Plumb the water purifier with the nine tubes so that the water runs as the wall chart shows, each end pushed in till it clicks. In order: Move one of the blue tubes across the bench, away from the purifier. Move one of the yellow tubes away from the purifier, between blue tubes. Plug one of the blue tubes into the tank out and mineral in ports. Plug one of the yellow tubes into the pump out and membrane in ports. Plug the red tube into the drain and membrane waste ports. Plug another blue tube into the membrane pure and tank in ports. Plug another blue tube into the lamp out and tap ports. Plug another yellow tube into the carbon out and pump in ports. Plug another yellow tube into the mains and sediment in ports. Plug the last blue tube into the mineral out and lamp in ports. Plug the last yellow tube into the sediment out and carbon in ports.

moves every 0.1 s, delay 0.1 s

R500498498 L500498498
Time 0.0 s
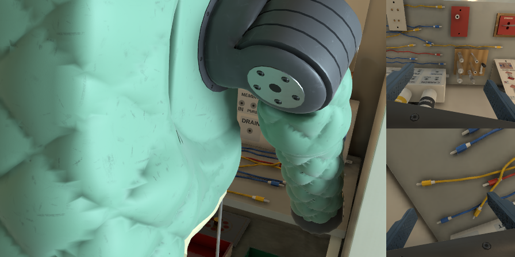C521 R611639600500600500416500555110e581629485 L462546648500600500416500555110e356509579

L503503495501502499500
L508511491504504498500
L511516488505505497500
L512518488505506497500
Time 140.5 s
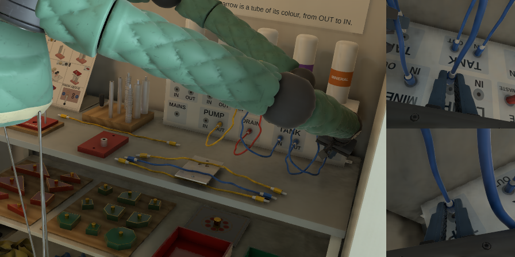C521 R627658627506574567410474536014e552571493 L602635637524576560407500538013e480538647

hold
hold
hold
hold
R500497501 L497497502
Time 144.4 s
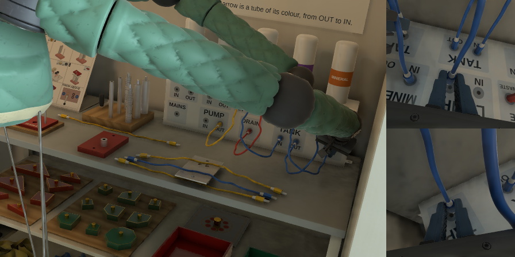C521 R627658628505574567410474535014e552572494 L601634637525577559408500539013e479538648

hold
hold
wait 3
R501496500 L497497502
R503496500 L496496504
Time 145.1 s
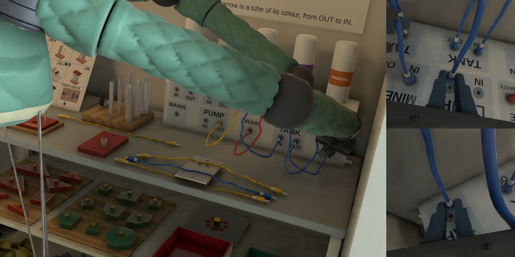C521 R627658628505574567410474535014e552572494 L602634637525577559408500539013e479538648

R504497502 L497496505
R503497503 L498497505
R502497505 L499498505
R501496506 L500498506
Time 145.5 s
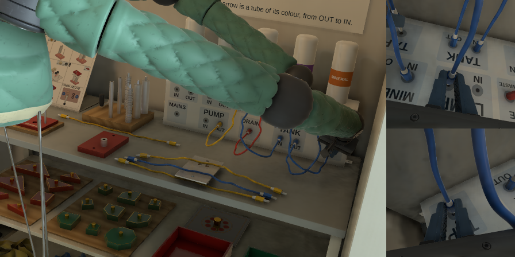C521 R629658628505574567410474535014e552573496 L601634639525577559408500539013e479537650

R500497506 L500498505
R500497504 L500498505
R499497503
hold
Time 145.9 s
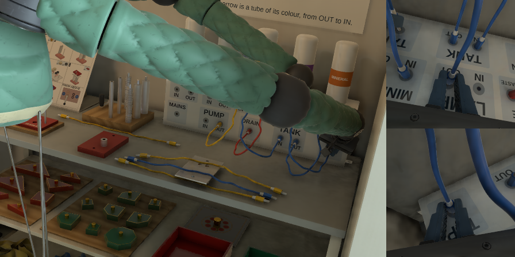C521 R630657630505574567410474535014e551573498 L602634641525577559408500539013e478537650

hold
hold
L498499497
L496499493
L497500489
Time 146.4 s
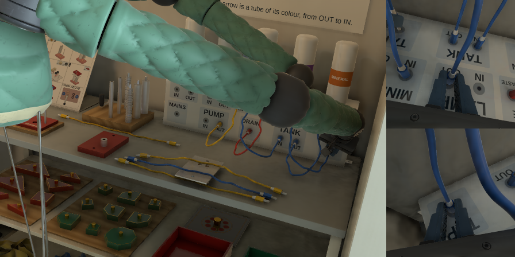C521 R630657630505574567410474535014e551573499 L602634641525577559408500539013e478537650

L500501490
hold
hold
L498498501
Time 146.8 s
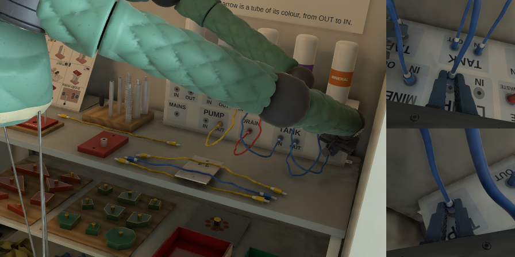C521 R630657630505574567410474535014e551573499 L602635638525577559408500539013e479538648

hold
L498498500
hold
R498497500
R497497497e497505514
R495498494
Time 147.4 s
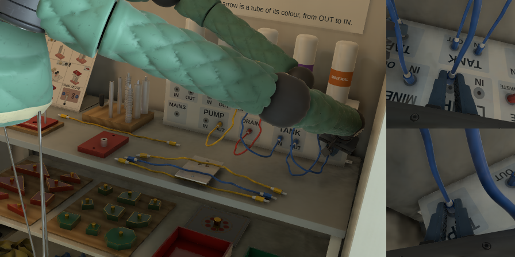C521 R630657630505574567410474535014e551573499 L602635638525577559408500539013e479538648

R492498493499499500500
R491499494
R494498497
hold
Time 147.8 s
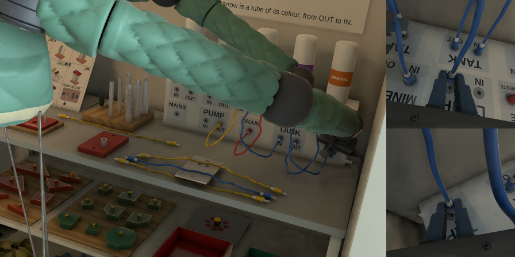C521 R628658628504574567410474535014e552571495 L602635638525577559408500539013e479538648

R498497500
hold
hold
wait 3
R501496501 L497497502
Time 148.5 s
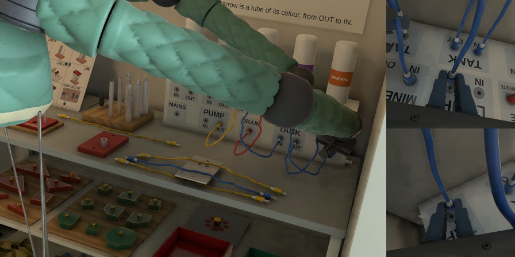C521 R627658628504574567410474535014e552572494 L602635638525577559408500539013e479538648

R503496502 L496496503
R503496503 L496496505
R502497503 L498497505
R502497504 L499498506
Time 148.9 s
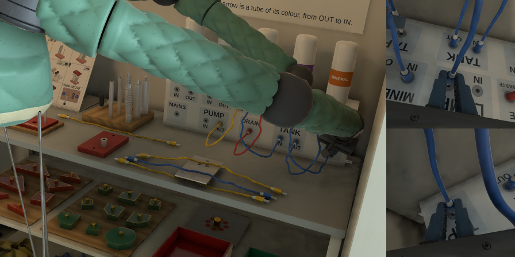C521 R629658629504574567410474535014e552572496 L601634639525577559408500539013e479537650

R501497506 L500498506
R500497506 L501498506
R500497505 L500498505
R500497504 L500499503
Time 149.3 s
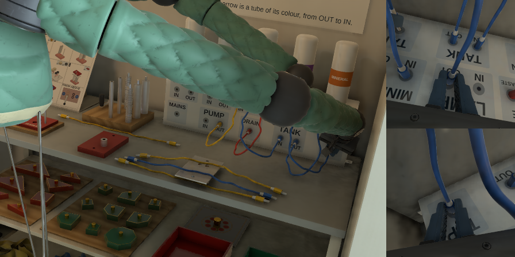C521 R630658630504574567410474535014e552572499 L602634641524577559408500539013e479537650

hold
hold
R499497502500500499500 L498499497
L497499493
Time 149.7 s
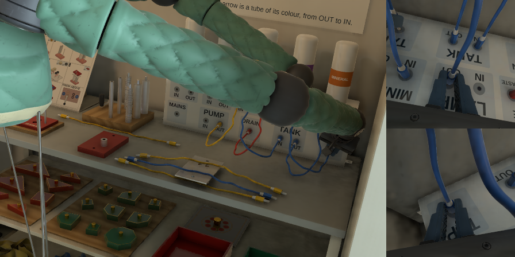C521 R630658631504574567410474534014e551573500 L602634642525577559408500539013e479538650

L498501490
L500501490
L500500494
hold
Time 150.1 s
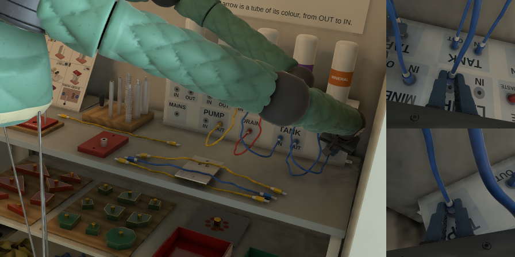C521 R630658631504575567410474534014e551573500 L602635638525577559408500539013e479538648

hold
hold
hold
L498498500
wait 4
R497497498
R495498494
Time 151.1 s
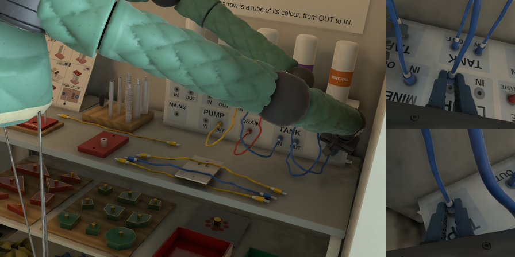C521 R630658631504575567410474534014e551573500 L602635638525577559408500539013e479538648

R492498493
R491498494
R493498496
hold
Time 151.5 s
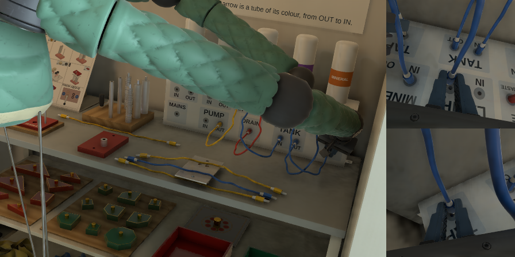C521 R628658628504574567410474534014e552572496 L602635638525577559408500539013e479538648

hold
hold
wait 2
R498496501
R498495502
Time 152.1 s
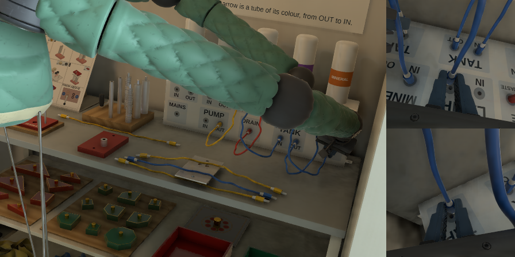C521 R627658628504574567410474534014e552572495 L602635638525577559408500539013e479538648

hold
hold
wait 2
R500497500499500500500e496505521 L497497502
R502496501498499500500 L495496504
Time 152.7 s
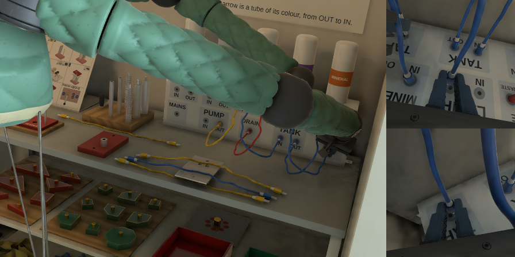C521 R627658628504574567410474534014e552572495 L602635638525577559408500539013e479538648

R503495503 L495496505
R501496503499500500500 L497497505
R501497503 L499497505
R501497504 L500497504
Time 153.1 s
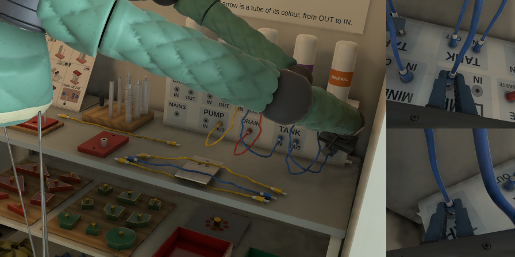C521 R629657629503576565409474534014e552571498 L601634640525577559408500539013e478537650

R500497504 L500498504
R500497505 L499498504
L499498503
hold
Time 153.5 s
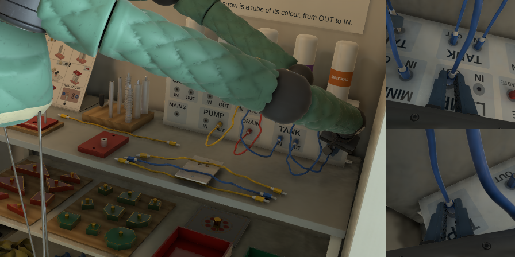C521 R630657630503576565410474534014e552571500 L602634641525577559408500539013e478537650

hold
hold
R498496505
R499496508
R500496511
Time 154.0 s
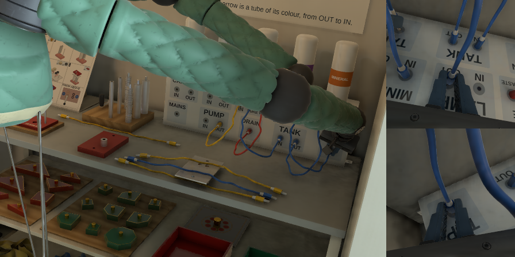C521 R630657631503576565410475534014e552571501 L602634642525577559408500539013e478537650

R500496512
R501496514
R501496513
R500496511
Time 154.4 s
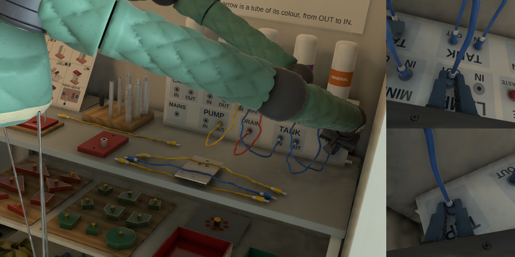C521 R631657633503577564410474534014e551572506 L602634642525577559408500539013e478538650

R500496510
R499496507
R498496504
R498496504
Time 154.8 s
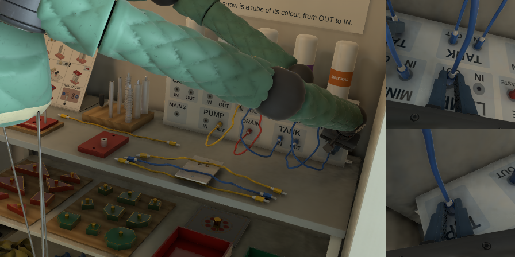C521 R631657633503577564410474535014e551572507 L602634641525577559408500539013e479538650

hold
hold
R497496504 L499499504
R497496503 L500499506
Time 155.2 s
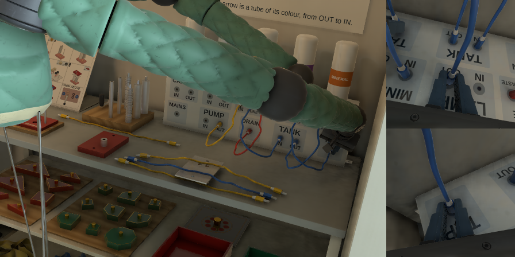C521 R631657633503577564410475535014e551572506 L602634642525577559408500539013e478538650

L501499510
L502499512
L502499513
L503499513
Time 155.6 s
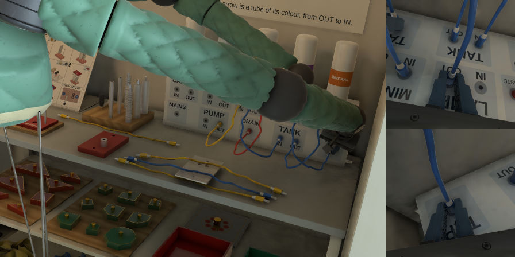C521 R631657633504576565410475535014e551572505 L602634643524577559408500539013e478538650

R497496502 L502499510
L501499509
L500499506
L499499503
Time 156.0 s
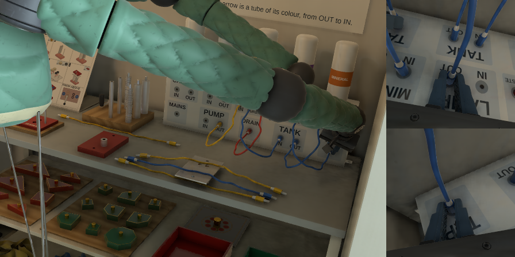C521 R631657633504576565410475535014e551572506 L603634644524578558408499539013e478538650

hold
hold
R497497500500500500500 L497498500500500500500
hold
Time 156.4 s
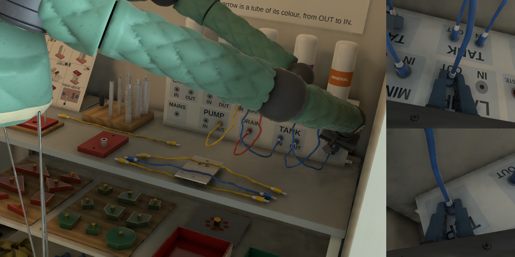C521 R631657633504576565410475535014e551572505 L603634644525577559408500539013e478538650

hold
hold
R497497499 L497497500
L497497499500500500500
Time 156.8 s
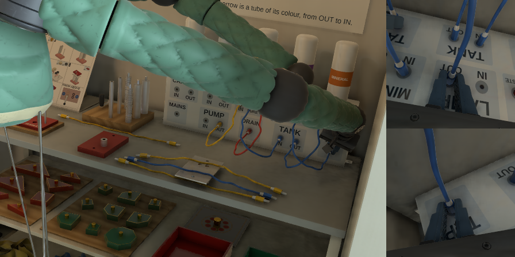C521 R631657633504576565410475535014e551572504 L603634644525577559408500539013e478538651

hold
hold
R497496499500500500510 L497497500500500500510
hold
hold
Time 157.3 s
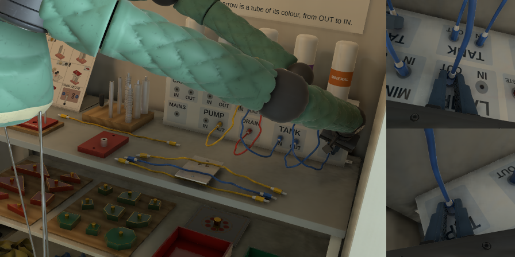C521 R631657633504576565410474535014e551572504 L603634644525577558408500540013e478537651

hold
R498496499 L498498499
R498493498500499500500 L498495498
R498486495 L497489495
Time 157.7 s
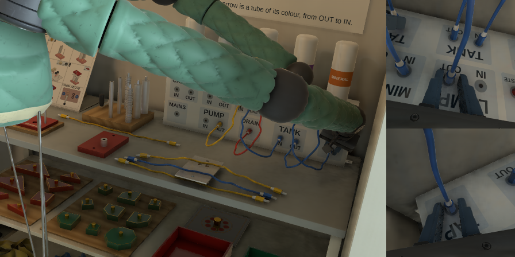C521 R630657633503576565410474535024e551572503 L602633644525577558408500540023e478537651

R496474489 L494478487
R494464485 L491472482
R493455487e507481490 L493476486
R492453493e505481495 L495488494
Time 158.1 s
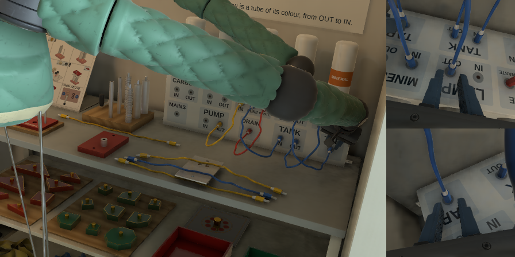C521 R629648629503576565410474534024e554567494 L601626639525577558408500540023e478531652

R491453496e505481497 L497494498
R489457496499501500500e504481495 L495495499500499500500
R481458493499504499500e504476485 L489491496501498500500
R471465489499508499500e504474480 L479488495501497500500
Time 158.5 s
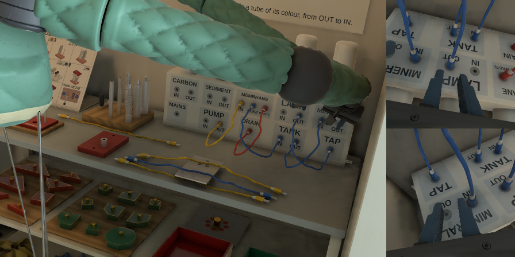C521 R626629626504576565410474535024e557554485 L599622637525577559408500539023e477529653

R468478489499509499500e503479487 L465491496500495500500
R470489491498509499500e501484493 L453495500500492500500
R474496493498508499500e501490499 L445498503500490500500
R479499495499507500500e501494503 L443500503499490500500
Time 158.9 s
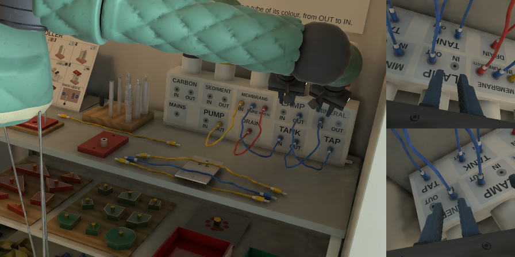C521 R614620622513577563415477546024e558540474 L586619636521577561405500532023e473523660

R480499495499506500500 L443500502499489500500
R479498494498506500500 L442499502500489501500
R476498492498508499500 L441500501500489501500
R472498492498510499500 L440499502500489501500
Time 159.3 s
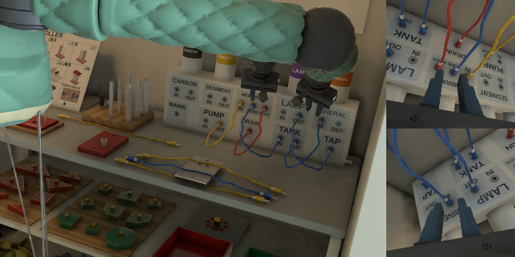C521 R606620619520578560420478555024e558535471 L562619637512577563402500518023e464520672

R469497492498510499500 L440499503500489501500
R468497494498510499500 L441499504500489500500
R468498495498510499500 L442499505500489500500
R468499496498511499500e501505509 L442499505500488501500
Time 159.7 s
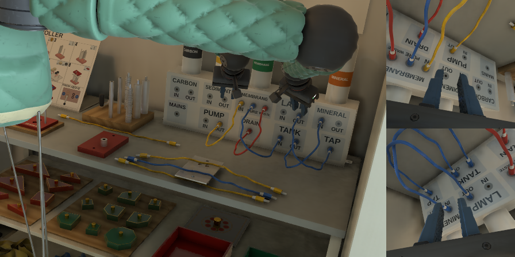C521 R594619616530579554428481567024e558534468 L537619639502577564400501503023e455519682

R467499497498511499500 L441499506500488501500e479505519
R466499498498511499500e501508513 L440499507500488501500e477503520
R467497499498511499500e501510514 L442498508500488500500
R465501499498511499500e501512519 L441502508500488501500
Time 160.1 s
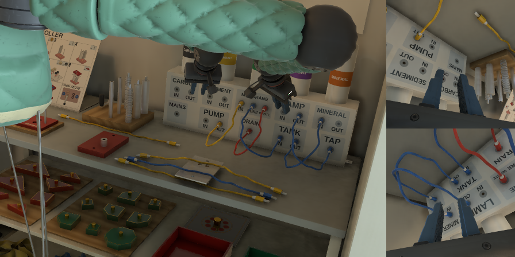C521 R580618615539579546440484578024e558535469 L512619642491577563401500486023e444518692

R466498501498511498500e501508524 L442499510500488501500
R465499502498512498500e501508526 L442499511500488500500
R464500503498512499500e501508529 L442501512500487500500
R464499505498512499500 L442500513500487501500
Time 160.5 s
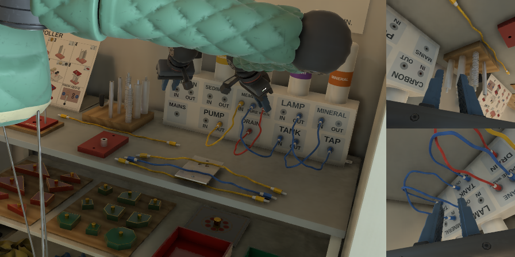C521 R566619615548580537454487588024e559538476 L488620646481577561405501470023e430520702

R463501506498512499500 L442501514500487501500
R464502507498512499503 L444501514500488500503e459506519
R462504508497512499500 L443504515500487500500e457504518
R462504510497512498505 L444505516500487501505e453506518
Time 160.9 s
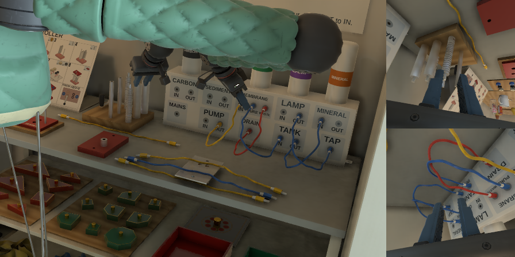C521 R551620618554580526470490595024e559541489 L464620653470577556412500453023e412522712

R462507511498513498500 L446507517500487501500e451510516
R462509512498513499504 L447509518500487501500e449510514
R462509513498513499500 L449509518500487500500e447507512
R461512514498513498505 L448511519500487500506e446509508
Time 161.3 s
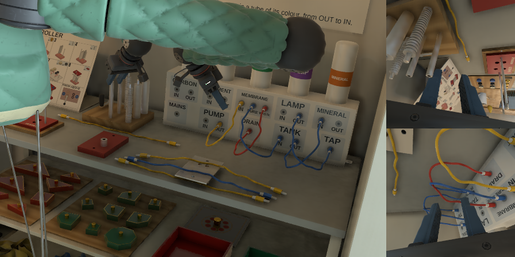C521 R535623624559579512489494599033e556546508 L441624661460577549422500437028e390525719

R462512516498512498500 L451512520500488500500e446507506
R461514517498512499504 L451514521500487501505
R463514517498512499500 L452515521500487501500
R463516517498512499505e475512552 L452516522501487500503
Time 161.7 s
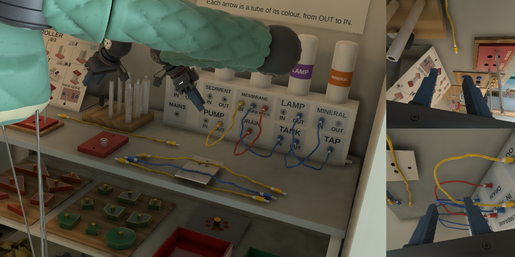C521 R519629631562578498507497600042e550556528 L420630671451577541436500423039e365528723

R463517518498512499500e474494557 L454517522501488500500
R464520518498511499503e471504552 L457520520500489500500
R470528514499509499500e472523537 L466528515500491500500
R479535508499507499500e476529524 L478533509500494500500
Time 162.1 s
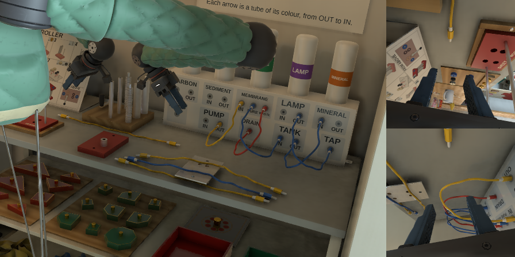C521 R503637640562577484525500597050e539559550 L400638681444577531451500413042e339532721

R490538503500504500500e481527516 L490535504501497500500e502520499
R496536500e486523509 L496535500501499500503e504528499
R499526499e490517506 L499526499500500500500e503524498
R498516499500500500500e492511505 L499516499e503515499
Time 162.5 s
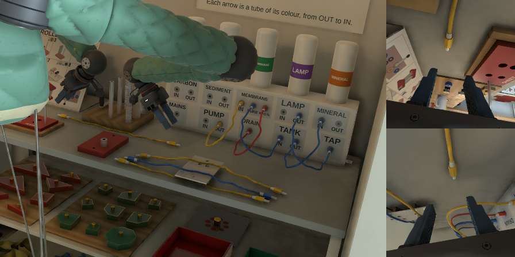C521 R497653643561576479531501595050e532569556 L394654684442577528456500410042e336540721

R498506499 L499507499
R499501499
hold
L500498498
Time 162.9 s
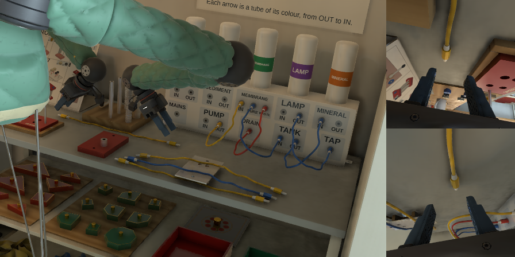C521 R496658643561576479531501595050e531572557 L394659684442577528456500410045e336544720

hold
hold
hold
hold
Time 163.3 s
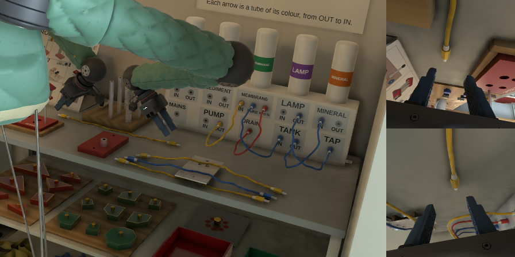C521 R497658643561576479531501595050e531572557 L394659684442577528456500410045e336544720

R499498498
hold
L500498498
L501498497
hold
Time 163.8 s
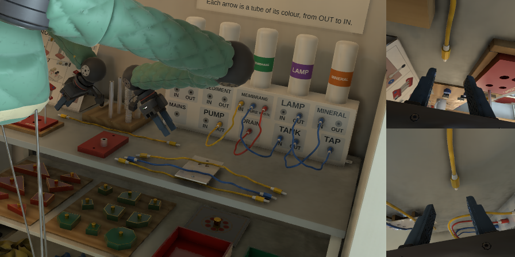C521 R497658643561576479531501595050e531572557 L394658684442577528456500410045e336544720

L500499498
hold
hold
R499505496501502500509 L500500500499499497496
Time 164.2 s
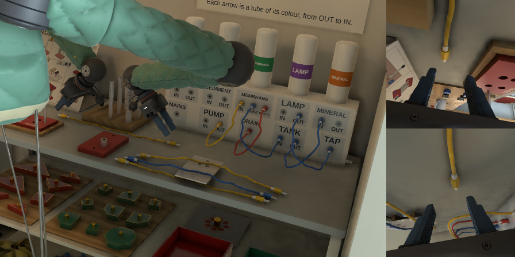C521 R497658643561576479531501595050e531572557 L394659684442577528456500410045e337544720

R498512494501504500515 L501501501498498494487
R498519494500504500500 L502503502496497490500
R498522495500503500500 L503505504495497487492
R499518497e491511505 L503506505494496485500
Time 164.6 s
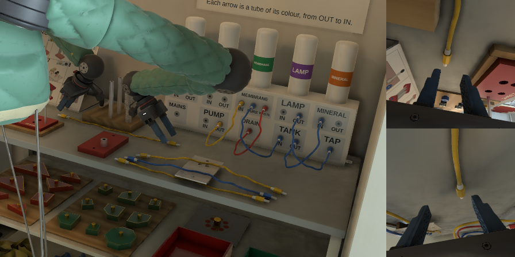C521 R496664642560576477536500593065e529576556 L395660685450584522459500409025e331543719

R499512498 L503508505494496485500
R499505499 L502513503496498490500
L501517500498499495500
L501514498
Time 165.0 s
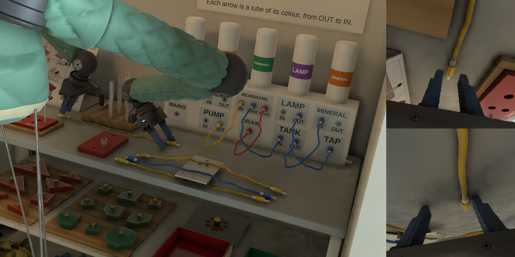C521 R496669641560576476537500593065e528579556 L396665687464592514463500407024e320541717

R501498499 L500510499
L500504499
hold
hold
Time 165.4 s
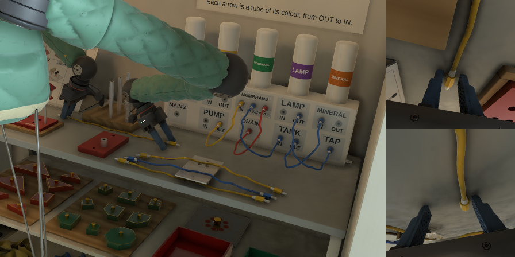C521 R496669641560577476537500593065e528579556 L396670687465593513463500407024e321543717

R499498499500500500460 L499498498500500500476
R500499499500500500460
R500499498500500500460
R500499498500500500460
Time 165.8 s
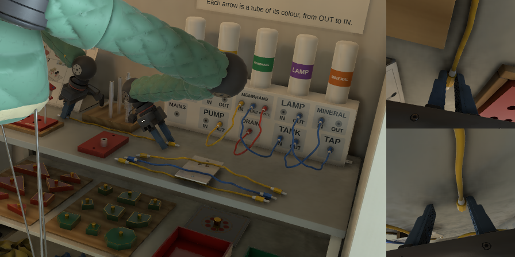C521 R496669641560576476537500593039e528579556 L396669687465593513463499407013e321543717

R500498499500500500472
hold
hold
hold
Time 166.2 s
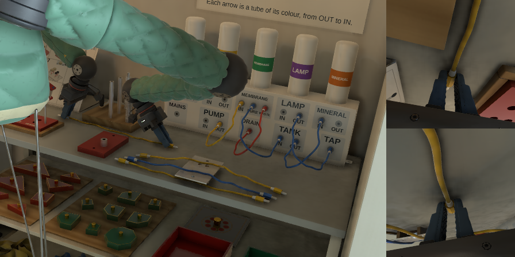C521 R496669641560576476537500593014e528579556 L396669687465593513463499407013e321543717

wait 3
R499499498
R500499497
hold
hold
R500499498
